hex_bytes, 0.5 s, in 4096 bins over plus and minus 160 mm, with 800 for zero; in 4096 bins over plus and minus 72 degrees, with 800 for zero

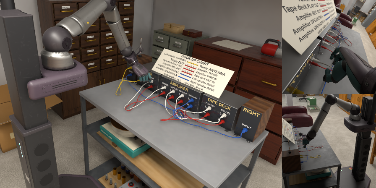R 68 607 1350, 22 95 21, 69 0 -72, 22, tips 16 21 107, 17 73 107, 7 43 74, -10 41 66, -21 40 59. Base. Camera 697, 3 46 89, 100 -6 0

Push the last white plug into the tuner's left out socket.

3EF80554F7FC8A3806C5F8008008008008008008008008008008008007FC7F380B800800800
